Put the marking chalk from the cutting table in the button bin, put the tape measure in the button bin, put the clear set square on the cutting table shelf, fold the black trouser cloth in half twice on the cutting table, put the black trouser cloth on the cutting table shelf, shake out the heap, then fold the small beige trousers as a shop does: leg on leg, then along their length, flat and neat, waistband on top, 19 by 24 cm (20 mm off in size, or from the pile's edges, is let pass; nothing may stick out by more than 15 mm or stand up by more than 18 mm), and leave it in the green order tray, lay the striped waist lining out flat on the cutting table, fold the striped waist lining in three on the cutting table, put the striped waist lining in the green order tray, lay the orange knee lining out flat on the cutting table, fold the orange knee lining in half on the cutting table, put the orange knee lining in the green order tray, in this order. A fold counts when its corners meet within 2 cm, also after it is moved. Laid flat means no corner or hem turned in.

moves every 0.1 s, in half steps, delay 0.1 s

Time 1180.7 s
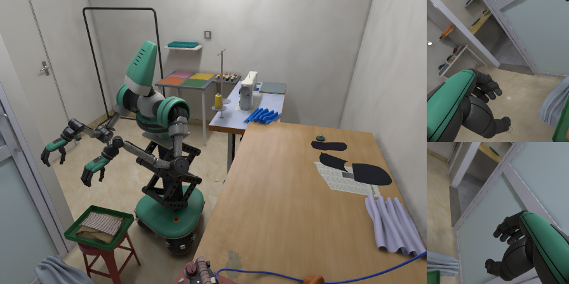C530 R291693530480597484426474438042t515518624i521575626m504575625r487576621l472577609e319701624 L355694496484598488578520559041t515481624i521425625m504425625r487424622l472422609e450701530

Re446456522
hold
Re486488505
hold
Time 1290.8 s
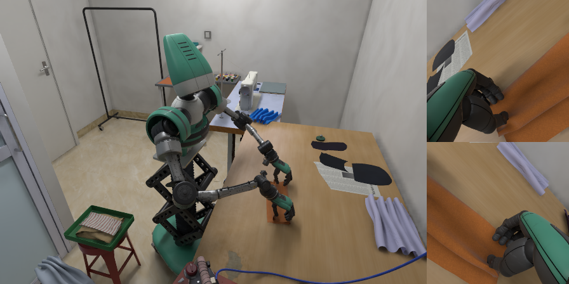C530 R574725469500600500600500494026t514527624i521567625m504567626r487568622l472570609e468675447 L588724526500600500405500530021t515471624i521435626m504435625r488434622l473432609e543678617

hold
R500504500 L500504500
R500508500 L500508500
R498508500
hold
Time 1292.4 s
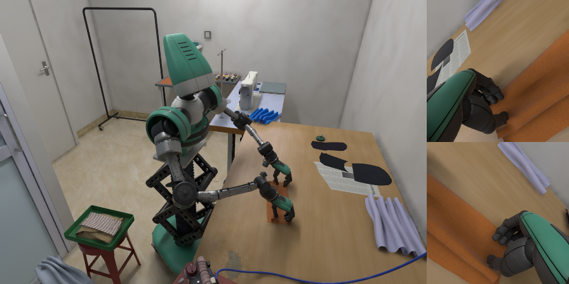C530 R574727469500600500600500494026t514526624i521567625m504567626r487568622l472570609e468676448 L588726526500600500405500530021t515471624i521435626m504435625r488434622l473432609e543679617

hold
hold
R500500500 L500500500
R500502500 L500502500
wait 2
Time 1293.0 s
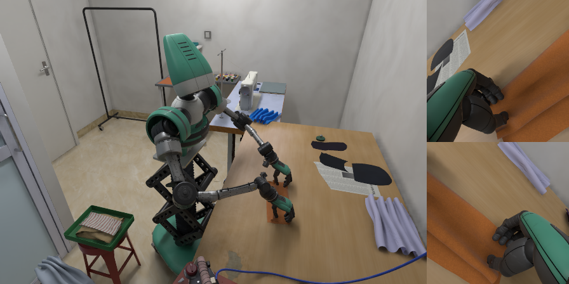C530 R574728469500600500600500494026t514526624i521567625m504567626r487568622l472570609e468676448 L588726526500600500405500530021t515471624i521435626m504435625r488434622l473432609e543679617

hold
R500502500t501500500 L500502500
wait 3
R500502502t501499500 L500502500
hold
hold
R500502500
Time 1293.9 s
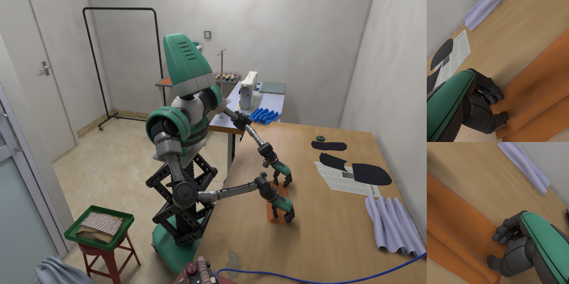C530 R574728469500600500600500494027t515526624i521567625m504567625r487568622l472570609e468676448 L588727526500600500405500530021t515471624i521435626m504435625r488434622l473432609e543679616

L500502500
Rt501500501
Rt500490500
Rt497475500
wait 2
Lt500501501
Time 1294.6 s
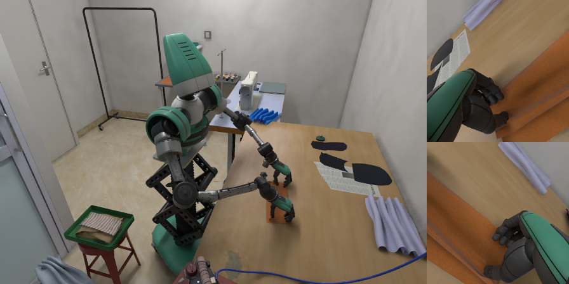C530 R574728469500600500600500494046t513506625i521567625m504567625r487568622l472570609e468676448 L588727526500600500405500530021t515471624i521435626m504435625r488434622l473432609e543679616

hold
Li500499499
Lt500501500
Li500499500
Li500500501
hold
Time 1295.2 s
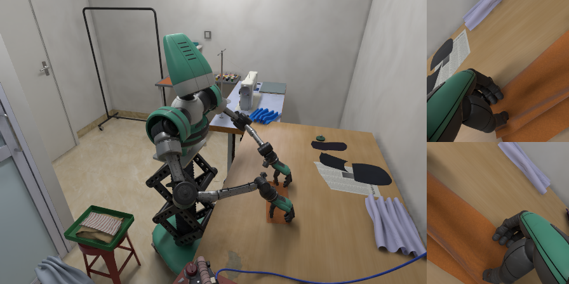C530 R574728469500600500600500494050t512502624i521567625m504567625r487568622l472570609e468676448 L588726526500600500405500530022t515471625i521434625m504435625r488434622l473432609e543679616

Li500501500
Lt500502500
hold
Lt498516500
Lt496525500
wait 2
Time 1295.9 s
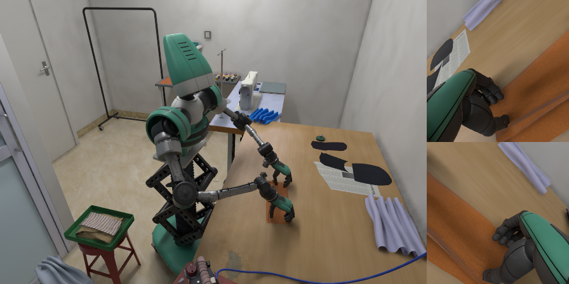C530 R574728469500600500600500494050t512502624i521567625m504567625r487568622l472570609e468676448 L588726526500600500405500530027t514477624i521435625m504435625r488434622l473432609e543679616

hold
hold
hold
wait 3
R496490500 L496490502e507492505
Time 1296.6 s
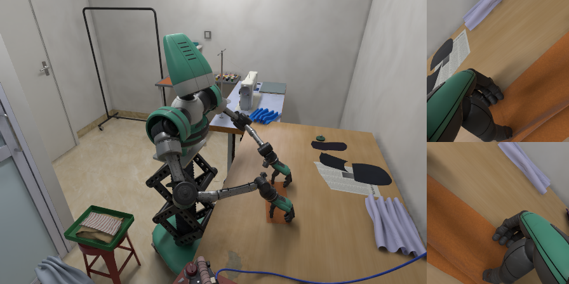C530 R574728469500600500600500494050t512502624i521567625m504567625r487568622l472570609e468676448 L588727526500600500405500530046t512496624i521435625m504435625r488434622l473432609e542679616

R494476501 L494476503
R492468501 L492466501
R492468501 L492466501
R492468501 L492468501
